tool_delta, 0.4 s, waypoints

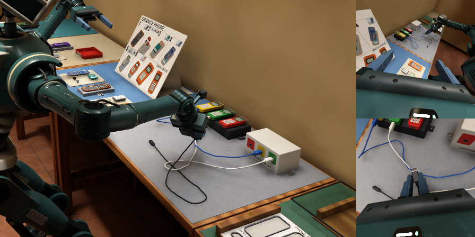R 83 702 1417, 28 78 56, 90 0 -44, 15. L -306 484 1940, 70 37 -62, -63 -8 -77, 110. Base. Camera 782, 1 41 91, 100 -3 0

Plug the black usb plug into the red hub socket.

R512593512466500540485 L500500500 B500500500
